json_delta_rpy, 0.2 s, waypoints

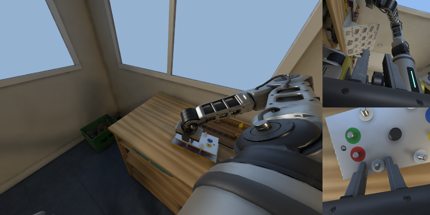R 279 -400 860, 10 -30 -95, -95 -31 0, 32. L 302 102 1001, -32 -95 0, -1 0 100, 25. Base. Camera 105 -58 1325, 60 -54 -59, -67 -75 0

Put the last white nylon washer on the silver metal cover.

{"right": {"position": {"x": 0.0, "y": 0.0, "z": 7.0}, "rotation": {"roll": 0.1, "pitch": 0.1, "yaw": 0.0}}, "left": {"position": {"x": 0.1, "y": -0.5, "z": 0.3}}, "base": {"forward": -0.2, "left": 0.0, "turn_left": 0.0}}
